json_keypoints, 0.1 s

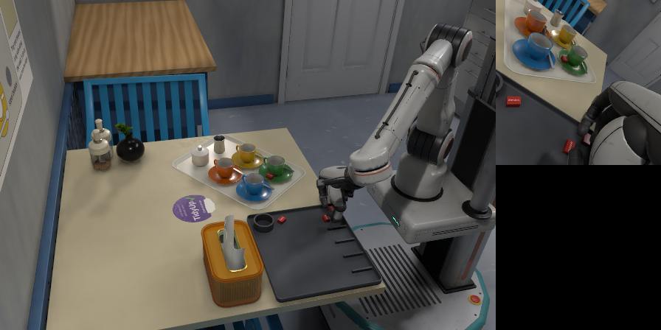R 449 145 783, 1 0 -100, -5 -100 0, 10, tips 25 44 155, 25 90 157, 9 61 105, -14 57 93, -30 56 85. Base. Camera 950 1082 1655, -22 -79 -57, -97 25 3
{"arm": {"points": [448.4, 145.7, 903.2, 450.2, 160.1, 783.1, 448.7, 130.2, 783.2], "thumb": [24.5, 44.3, 154.8], "index": [25.1, 89.6, 157.0], "middle": [9.2, 61.4, 104.8], "ring": [-13.9, 57.5, 93.3], "little": [-30.0, 55.6, 84.5]}, "base": [0.0, 0.0, 0.000]}

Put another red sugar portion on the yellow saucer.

{"arm": {"points": [448.9, 144.0, 898.8, 450.4, 159.2, 778.9, 449.1, 129.5, 778.8], "thumb": [24.6, 44.5, 154.8], "index": [25.1, 89.5, 157.0], "middle": [9.2, 61.8, 104.2], "little": [-29.8, 56.0, 84.1]}}
